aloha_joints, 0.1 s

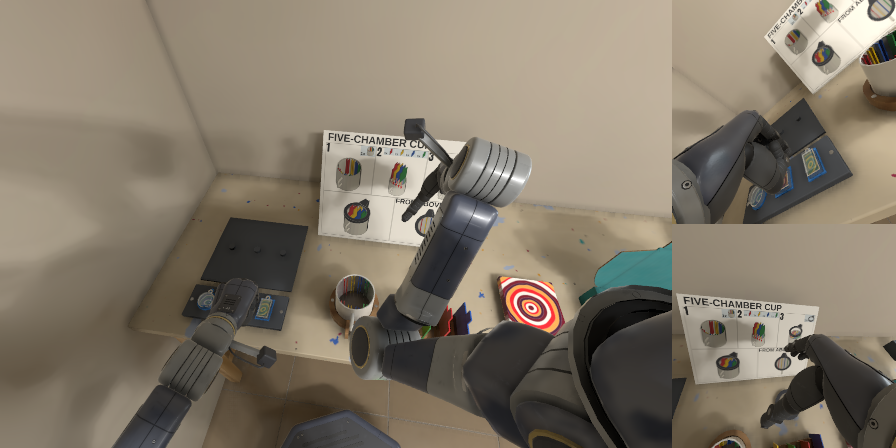R joints -25 36 41 126 -27 -107 20, 455 -282 1096, 27 25 -93, 64 -77 -2, 96, tips 15 -12 123, 21 106 124, 4 106 125, -13 107 122, -28 104 102. L joints 106 26 -140 110 -9 -35 26, 431 88 882, 36 -8 -93, -85 38 -36, 0, tips 21 -44 81, 17 -48 125, 6 -44 74, -10 -40 66, -23 -38 60. Torso joints 660. Base. Camera 106 -20 1516, 61 -16 -78, -25 -97 0
[1.842, 0.458, -2.438, 1.917, -0.160, -0.604, 0.455, 0.00, 0.021, -0.044, 0.081, 0.017, -0.048, 0.125, 0.006, -0.044, 0.074, -0.010, -0.040, 0.066, -0.023, -0.038, 0.060, -0.434, 0.627, 0.717, 2.191, -0.466, -1.873, 0.351, 1.00, 0.015, -0.012, 0.123, 0.021, 0.106, 0.124, 0.004, 0.106, 0.125, -0.013, 0.107, 0.122, -0.028, 0.104, 0.102, 0.660, 0.000, 0.000, 0.000]

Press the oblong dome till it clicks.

[1.839, 0.436, -2.536, 1.856, -0.476, -0.644, 0.853, 0.00, 0.021, -0.044, 0.081, 0.017, -0.048, 0.124, 0.006, -0.044, 0.074, -0.010, -0.040, 0.066, -0.023, -0.038, 0.060, -0.434, 0.625, 0.718, 2.191, -0.465, -1.872, 0.352, 1.00, 0.015, -0.012, 0.123, 0.021, 0.106, 0.124, 0.004, 0.106, 0.125, -0.013, 0.107, 0.122, -0.028, 0.104, 0.102, 0.661, 0.000, 0.000, 0.000]
